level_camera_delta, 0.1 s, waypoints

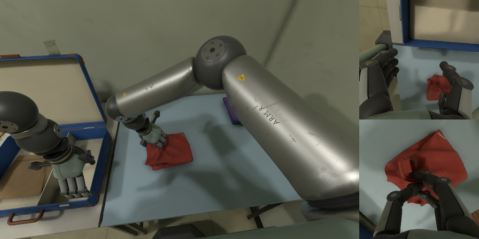R -93 590 378, 23 95 21, 93 -15 -33, 0, tips 0 0 141, 23 -2 142, 0 16 149, -23 -4 141. L -307 510 191, 0 100 -2, -12 2 99, 91, tips 0 56 145, 23 -53 147, 0 -54 147, -23 -54 147. Base. Head -7 49. Camera 1432, 0 75 66, 100 0 0

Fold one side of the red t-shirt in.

R494508498501499500500t500513492i500500499m500479492r500500500 L500500500500500500501t500500500i500500500m500500500r500500500 B500500500 E500500
